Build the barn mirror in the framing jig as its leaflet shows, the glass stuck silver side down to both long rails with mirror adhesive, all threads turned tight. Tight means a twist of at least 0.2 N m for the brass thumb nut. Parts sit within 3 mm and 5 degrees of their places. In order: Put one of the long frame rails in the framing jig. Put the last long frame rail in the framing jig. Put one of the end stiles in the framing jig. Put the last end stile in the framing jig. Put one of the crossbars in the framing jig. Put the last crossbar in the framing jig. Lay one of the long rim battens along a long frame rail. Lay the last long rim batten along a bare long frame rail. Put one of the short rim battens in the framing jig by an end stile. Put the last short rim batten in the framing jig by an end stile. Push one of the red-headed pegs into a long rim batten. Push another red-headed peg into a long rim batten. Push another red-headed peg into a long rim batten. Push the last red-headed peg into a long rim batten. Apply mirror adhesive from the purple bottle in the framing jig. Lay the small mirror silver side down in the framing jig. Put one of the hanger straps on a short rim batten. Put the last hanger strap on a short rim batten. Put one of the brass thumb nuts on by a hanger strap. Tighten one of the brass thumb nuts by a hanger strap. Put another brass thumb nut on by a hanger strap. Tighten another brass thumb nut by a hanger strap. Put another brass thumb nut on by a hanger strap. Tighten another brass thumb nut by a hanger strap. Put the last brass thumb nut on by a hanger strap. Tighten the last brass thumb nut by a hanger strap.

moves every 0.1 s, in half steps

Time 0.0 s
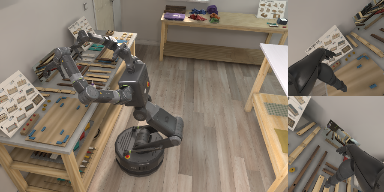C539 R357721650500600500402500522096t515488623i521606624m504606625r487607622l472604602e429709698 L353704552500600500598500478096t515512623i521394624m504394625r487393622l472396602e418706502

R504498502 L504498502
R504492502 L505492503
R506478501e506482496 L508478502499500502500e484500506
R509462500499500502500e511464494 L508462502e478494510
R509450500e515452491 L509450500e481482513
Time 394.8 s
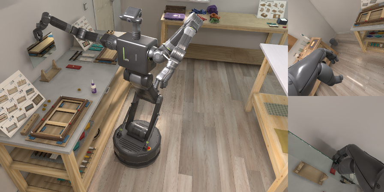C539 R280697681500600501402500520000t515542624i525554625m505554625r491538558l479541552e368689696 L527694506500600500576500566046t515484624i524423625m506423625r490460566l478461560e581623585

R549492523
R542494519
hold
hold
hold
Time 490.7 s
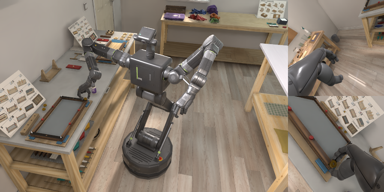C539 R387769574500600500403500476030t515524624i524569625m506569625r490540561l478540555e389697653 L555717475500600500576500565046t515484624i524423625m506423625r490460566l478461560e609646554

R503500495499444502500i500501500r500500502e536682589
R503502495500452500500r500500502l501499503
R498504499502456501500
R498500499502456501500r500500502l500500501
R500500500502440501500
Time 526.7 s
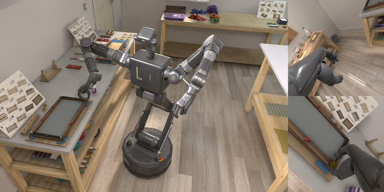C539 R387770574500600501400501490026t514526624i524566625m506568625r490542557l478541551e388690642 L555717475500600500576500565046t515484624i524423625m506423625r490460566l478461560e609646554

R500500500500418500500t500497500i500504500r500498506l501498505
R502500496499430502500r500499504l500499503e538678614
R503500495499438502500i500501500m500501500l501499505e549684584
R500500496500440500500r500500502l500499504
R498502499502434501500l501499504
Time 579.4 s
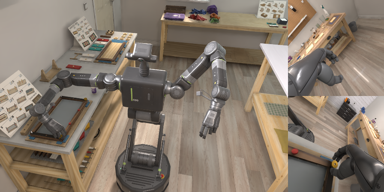C539 R368769476500600500592500460024t515527624i524566625m507566626r490540566l479539560e366712555 L583717438500600500548500588046t515484624i524423625m506423625r490460566l478461560e606646531

R501500498500524500500t500504500i500495500m500496500
R503500499502558501500t500502499i500499499m500498499
R503498499502590501500t501515496i499494498m499493497r500501498l500501498
R500498500499598502500t503526490i498489496m499487494r500500497l501500497
R500496500497596501500t504531487i498486495m499483492r500500497l501501497
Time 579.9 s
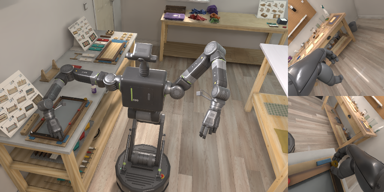C539 R368770477499600501549501413016t515532623i524562624m506564625r490540563l479539557e368708567 L583717438500600500548500588046t515484624i524423625m506423625r490460566l478461560e606646531

R501496498497588501500t503528488r500500497l501501497
R499496497500576500500i498485495m499482492r500500497
R499496497500570500500t503526490i498487496r500500497l500500498
R501498498500568500500t502522492i498489496m499486494r500500497l500500498e506488511
R501498498500568500500t501518494i498492497m499488495l500500498
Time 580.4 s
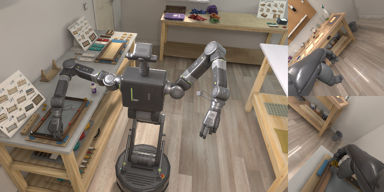C539 R368770476500600501490501401016t516532624i524561625m507564625r490540559l479540554e372702575 L583717438500600500548500588046t515484624i524423625m506423625r490460566l478461560e606646531

R501498498500570500500t501514495i498494498m499490496r500501498l500501498e497514501
R500498500500574500500t500511497i498495499m499492497r500501498l500501498
R500498500502586501500m499490496e486530469
R499498497502600501500t500514496i499492498m500489496r500501499l500501499
R498498499502608501500i499491497
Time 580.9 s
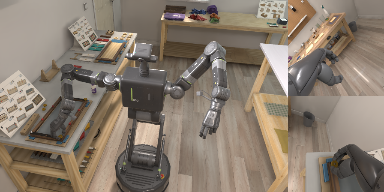C539 R368770476501600500419501441017t516531624i524562625m506564626r490541557l478541551e369708569 L583717438500600500548500588046t515484624i524423625m506423625r490460566l478461560e606646531

R498498499502610501500r499502499
R500498500502610501500t500513496i499493498m499490496
R500498500502604501500t500513496i499495498m499491496
R501496503502584501500t500512496
R501496503502564501500m500492497
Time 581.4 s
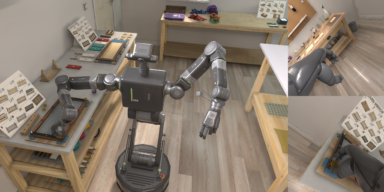C539 R368770476501600499402501519017t516530624i524562625m506563625r490543556l478542551e365715545 L583717438500600500548500588046t515484624i524423625m506423625r490460566l478461560e606646531

R501498503502552501500t500513496e502502453
R502498501502548501500t500517495i499493498m499490496e501486459
R502496501502534501500
Rt500518494i498492497m499488495
hold
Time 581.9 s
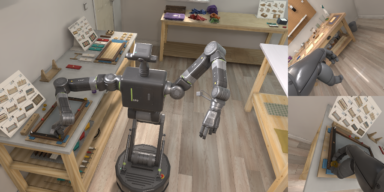C539 R368770476500600500414500552017t516531624i523561624m506563625r490543556l478542551e366715536 L583717438500600500548500588046t515484624i524423625m506423625r490460566l478461560e606646531

R501496503500500500500t500517495i499492498m500489496
hold
Rt499515495i499493498m499491496
R502498501501498498500t500507498i499497499m499496498
R502498501501496498500t500500499i499501500m500501500
R504496502500490500500t500499500i500501500
R502496501500484500500t500499500i500502500m500502500
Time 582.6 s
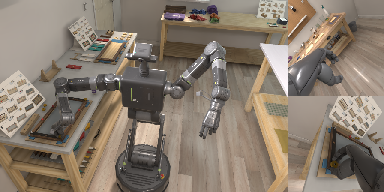C539 R368770476500600500413500550020t516528624i524563625m506564626r490543556l478542551e366715537 L583717438500600500548500588046t515484624i524423625m506423625r490460566l478461560e606646531

R502498501500456500500t500498500i500502499
R500500500500420500500t500497500i500504500m500504500
R500500500498396499500t499495500i500505500m500505500r500498504l500498504
R500498500498388499500t499497500r500499504l500499503
R502498501500386500500r500500505l501498505
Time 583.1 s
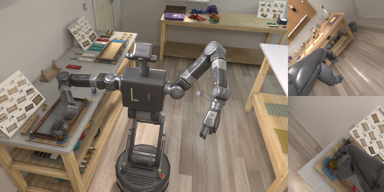C539 R368770476501600500402501482030t516524624i524569625m506570626r490541559l478540554e366712555 L583717438500600500548500588046t515484624i524423625m506423625r490460566l478461560e606646531

R503498499499388502500r500499505l501500503e522486609 Le500500500
R502496496497392501500i500501500r500499505l500500503
R502498496498398499500r500499503l500500502
R501500498499406497500r500500502e519470546
R499498497496418498500l501500501e512460526
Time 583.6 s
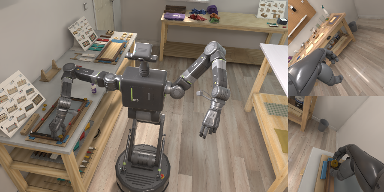C539 R368770477500600502457502410032t515523624i524570625m506570626r490540565l478540558e371707575 L583717438500600500548500588046t515484624i524423625m506423625r490460566l478461560e606646531

R497496497496428498500l501500501
R497496497498432499500
R497496497498430499500l500499501
R499498497498430499500
R502498496498426499500
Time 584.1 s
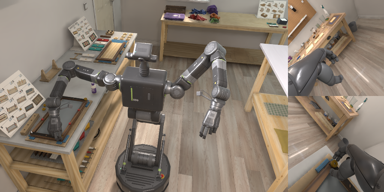C539 R368769477500600501520501402032t515523624i524570625m506570626r490540566l478539559e371705574 L583717438500600500548500588046t515484624i524423625m506423625r490460566l478461560e606646530

R502500496500416500500
R502498496499404502500
R502498496500396500500
R502498496500396500500
R501500498500430500500
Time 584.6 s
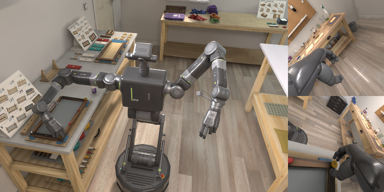C539 R368769476500600500587500451032t515523624i524570625m506570626r490540566l478539560e366711557 L583717438500600500548500588046t515484624i524423625m506423625r490460566l478461560e606646531

R501500498500472500500
hold
R502498501
Rt500501500m500497499
R501500498502502501500t500504500i500497500m500494499
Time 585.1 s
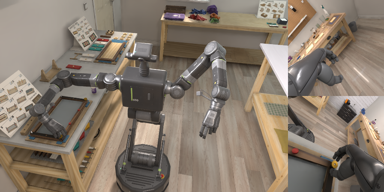C539 R368769477500600499593500462031t515523624i524570625m506570626r490540566l478539560e366712554 L583717438500600500548500588046t515484624i524423625m506423625r490460566l478461560e606646531

R501500498502504501500
R501500498502510501500t500504500i500497500m500495500
R501500498502522501500t500503500i500497500
R501500498500554500500t500503500i500497500m500501500
R500500500500586500500t500499500i500497500m500501500
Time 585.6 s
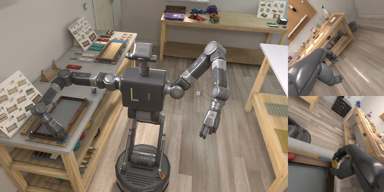C539 R368770476500600501583501444022t515528624i524565625m506564625r490540566l478539560e366711559 L583717438500600500548500588046t515484624i524423625m506423625r490460566l478461560e606646531

R500498500500598500500t500504499i499500500m500497499e519480579
R500496500500596500500t501517495i499494498m499489496r500500498l501501498
R501498498499590502500t503529489i498487496m499483493r500500497
R501498498499578502500t504531487i498485495m499482492r500500497l501500497
R501498498500570500500t504531487i498484495r500500497l501500498
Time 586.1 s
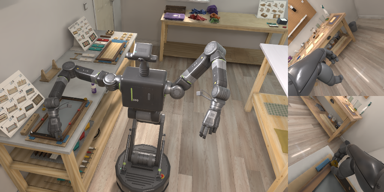C539 R368770477500600501515501401017t515532623i524564625m506564625r490540563l479540557e371705574 L583717438500600500548500588046t515484624i524423625m506423625r490460566l478461560e606646531

R501498498500568500500t504529488i498485495r500500497l501500498
R501498498500570500500t503527489i498486495m500485493r500500497l500500498
R501498498500570500500t503523491i498489496m500487495r500500497l500500498e498506499
R501498498500572500500t502519493i498491497m500489496l500500498
R501498498500586500500t502516494i498492497m500490496r500501497l500501498e487528472
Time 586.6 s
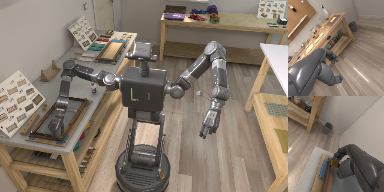C539 R368770477501600501454501411017t515532624i524564625m506563626r490540559l479540554e371704575 L583717438500600500548500588046t515484624i524423625m506423625r490460566l478461560e606646531

R501498498500598500500t501514496i498492498l500501498
R499498497499606502500t501513496m499491496
R499498497502610501500t501516495i499491498m499490496r500501499l500501499
R499498497502610501500
R498498499502606501500m500491497r500501499l500501499
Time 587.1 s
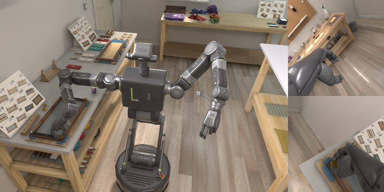C539 R368770476501600499403501475017t516531624i524564625m506562625r490541557l478541552e366712554 L583717438500600500548500588046t515484624i524423625m506423625r490460566l478461560e606646531

R500498500502584501500i499493498m500492497r499501499
R500498500503562499500t501516495m500493497
R500498500503550499500t501514495i499494498r500501500
R500498500502548501500t500513496i499495498m500494497e501500459
R500498500500538500500e502482468
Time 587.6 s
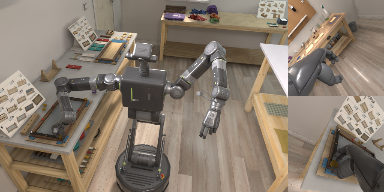C539 R368770476500600499410500543018t516530624i524563625m506562625r490543556l478542551e365716539 L583717438500600500548500588046t515484624i524423625m506423625r490460566l478461560e606646531

R500498500500522500500t501516495i498494498m500493497
R499498502t502520494i498492498m499491497
Rt502521493m499490496
Rt502522492i499490497m499489496
Rt501514496i499494498m500494498
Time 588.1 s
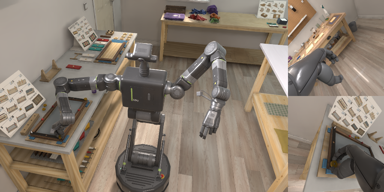C539 R368770476500600499415500552017t515530624i524563625m506562625r490543556l478542551e366714537 L583717438500600500548500588046t515484624i524423625m506423625r490460566l478461560e606646531

R499498502500496500500t500502500i500499500m500499500
R500498500500492500500t500499500i500501500m500501500
R500498500500488500500t500499500i500502500m500502500
R500498500500470500500t500499500i500502500m500503500
R500500500500434500500t500498500i500503500m500503500
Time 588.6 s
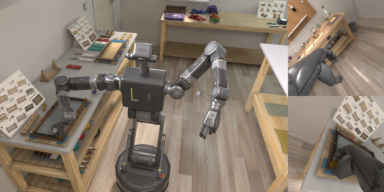C539 R368770476500600499407500536023t516527625i524565625m506565626r490543556l478542551e365714539 L583717438500600500548500588046t515484624i524423625m506423625r490460566l478461560e606646531

R500500500500404500500t499496500i500504500m500506500r500499502l500499502
R502498501500392500500r500497504l500499503
R503498499499390502500i500502500r500498506l501498506
R501498498499388502500i500501500r500499504l501499504
R501498498499390502500l500500503e526486598
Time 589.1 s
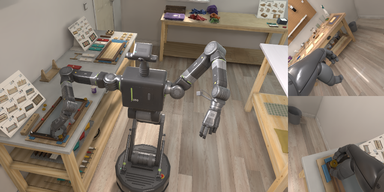C539 R368770477500600501418500443031t515523624i524569625m506570626r490540562l478540556e367710564 L583717438500600500548500588046t515484624i524423625m506423625r490460566l478461560e606646531

R501498498499396502500i500501500r500500502l500500502
R502498496498404499500e522474558
R501498498498414499500r500500502e515460533
R499496497498426499500r500500502l500500501
R500496496498432499500r500500502
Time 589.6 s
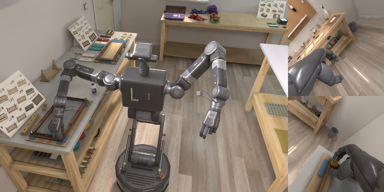C539 R368770477499600500483500401032t515523625i524570625m506570626r490540565l478540559e372704576 L583717438500600500548500588046t515484624i524423625m506423625r490460566l478461560e606646531

R500498496498434499500
R499498497497432501500l501499501
R499498497497432501500
R499498497500426500500
R502498496500414500500
